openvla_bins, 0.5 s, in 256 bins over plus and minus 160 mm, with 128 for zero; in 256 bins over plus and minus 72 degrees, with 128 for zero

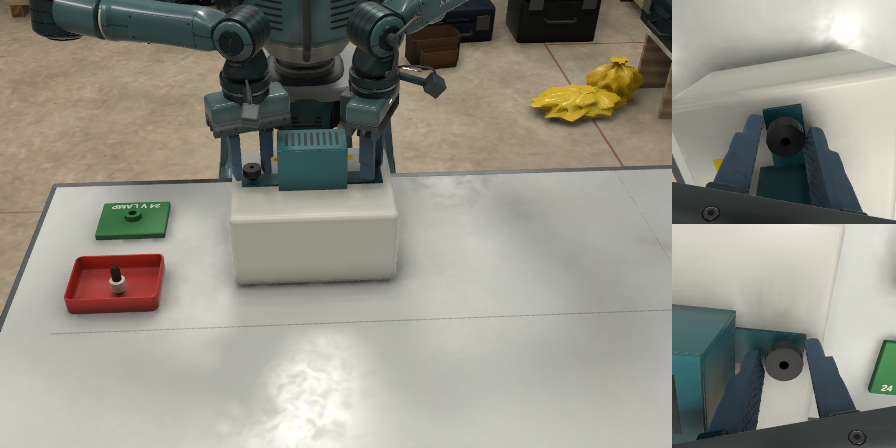R -123 -82 1198, 0 81 59, -92 23 -31, 33. L 53 -89 1208, 0 81 59, -33 55 -77, 33. Base. Camera 790, 0 -81 -59

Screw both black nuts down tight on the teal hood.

128 128 128 127 120 122 43 128 128 128 128 111 116 44 128 128 128
